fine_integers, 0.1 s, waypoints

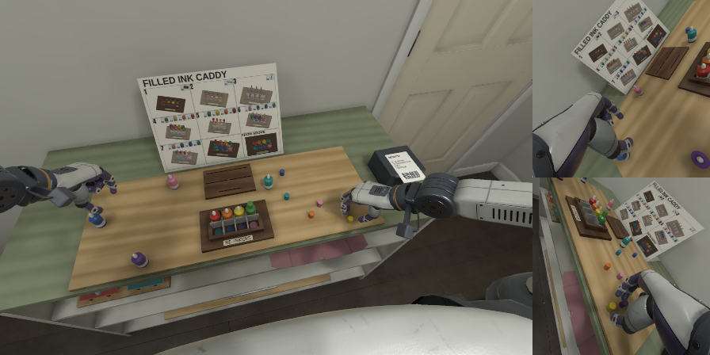R 383 -326 855, 5 4 -100, 77 63 6, 29, tips 15 25 124, 23 69 125, 6 69 125, -10 40 66, -21 39 60. L 501 292 964, 0 0 -100, -91 42 0, 24, tips 15 -19 124, 15 -74 126, 6 -43 74, -10 -40 66, -22 -40 59. Base. Camera 122 -16 1449, 59 -13 -80, -22 -98 0
38316,-32618,85486,13319,28179,864,2908,1489,2475,12428,2344,6886,12524,624,6879,12495,-1014,4014,6596,-2108,3941,5950,50129,29183,96445,16865,-26486,9,2441,1497,-1943,12405,1508,-7441,12556,629,-4328,7402,-977,-4030,6618,-2157,-3953,5915,0,0,0

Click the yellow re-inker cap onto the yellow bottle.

38434,-32136,83976,13319,28179,862,2927,1500,2455,12431,2342,6893,12523,623,6886,12492,-1021,4053,6582,-2075,3946,5959,50187,29144,96465,16980,-26408,4,2370,1506,-1930,12406,1503,-7424,12553,625,-4360,7364,-979,-4023,6600,-2168,-3965,5920,1,72,3
